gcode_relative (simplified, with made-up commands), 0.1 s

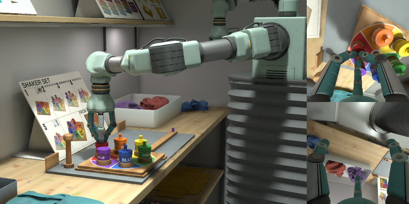R 408 -325 306, 0 0 -100, 0 100 0, 142, tips 0 -82 147, 71 41 147, -71 41 147. L 493 478 88, 0 0 -100, -43 -90 0, 4, tips 0 10 146, 9 -5 146, -9 -5 146. Base. Camera -368 1642 447, 49 -86 -16, -87 -50 0

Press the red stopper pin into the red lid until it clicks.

T2 G91 G1 X-0.1 Y-0.3 Z0.4 A-0.1 B0.0 C-0.2 S8.0
T2 M100 (thumb) 0.0 1.5 -0.2
T2 M100 (index) 1.2 -0.7 -0.2
T2 M100 (middle) -1.1 -0.7 -0.1
